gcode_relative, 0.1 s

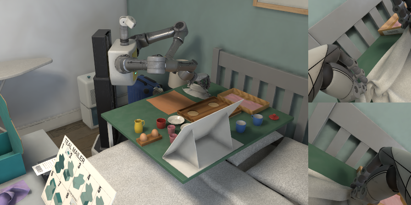R 642 -166 84, 35 22 -91, 78 47 41, 0, tips 17 41 136, 25 53 135, 6 52 136, -11 51 132. L 544 -27 54, 30 9 -95, -91 -27 -31, 0, tips 18 -48 132, 25 -61 135, 6 -57 133, -11 -56 131. Base. Camera 449 -2114 978, -8 88 -47, 100 8 -1

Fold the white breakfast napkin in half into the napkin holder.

T1 G91 G1 X-1.5 Y-1.2 Z-1.6
T2 G91 G1 X-2.7 Y-2.8 Z-3.6 A-0.5 B0.5 C0.0 S0.0
